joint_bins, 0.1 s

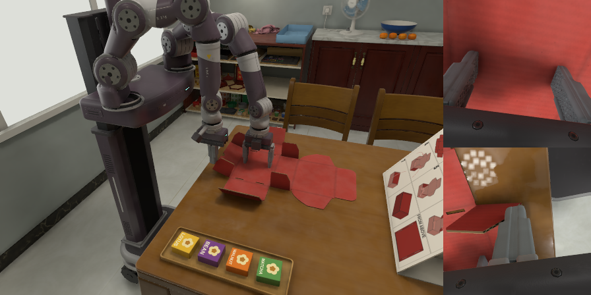R joints -21 30 39 110 -5 2 -64, 318 -91 859, -1 -1 -100, -100 1 1, 0. L joints -23 57 24 77 0 21 -67, 452 21 805, 0 0 -100, 100 1 0, 84. Torso joints 767. Base. Camera 660 -858 1432, -32 79 -53, 93 36 -3

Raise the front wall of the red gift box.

130 128 124 125 128 135 126 0 128 128 128 128 128 128 128 231 128 128 128 128
